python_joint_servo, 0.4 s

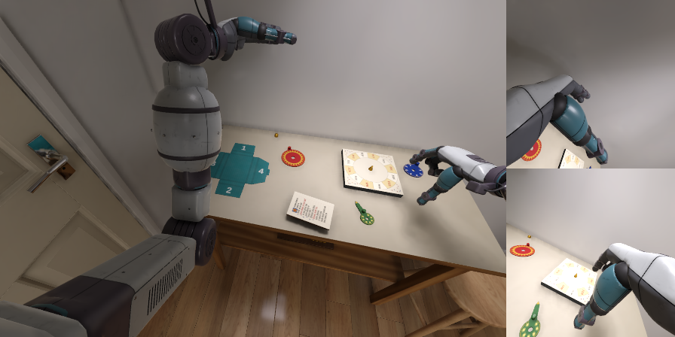R joints 32 75 -19 121 46 -42 47, 661 -380 167, 25 19 -95, 97 3 26, 76, tips 22 -10 153, 21 119 154, 8 55 93. L joints 59 0 3 117 36 -82 78, 785 65 467, 32 -94 -13, -92 -34 21, 119, tips 21 13 152, 30 -130 154, 6 -130 154. Torso joints 480. Base. Head 11 49. Camera 193 15 640, 65 13 -75, 20 -98 0
right.servo_j([0.557, 1.311, -0.326, 2.117, 0.799, -0.741, 0.822])
right.gripper.move(0.076)
right.move_thumb(0.022, -0.010, 0.153)
right.move_index(0.021, 0.119, 0.154)
right.move_middle(0.008, 0.055, 0.093)
left.servo_j([1.038, 0.005, 0.051, 2.038, 0.621, -1.435, 1.365])
left.gripper.move(0.119)
left.move_thumb(0.021, 0.013, 0.152)
left.move_index(0.030, -0.130, 0.154)
left.move_middle(0.006, -0.130, 0.154)
torso.move(0.480)
base.move(0.000, 0.000, 0.000)
head.move(0.200, 0.849)

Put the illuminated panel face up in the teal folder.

right.gripper.move(0.052)
right.move_thumb(0.021, 0.008, 0.153)
right.move_index(0.021, 0.101, 0.150)
right.move_middle(0.009, 0.054, 0.093)
left.servo_j([0.995, 0.211, -0.129, 2.077, 0.691, -1.378, 1.376])
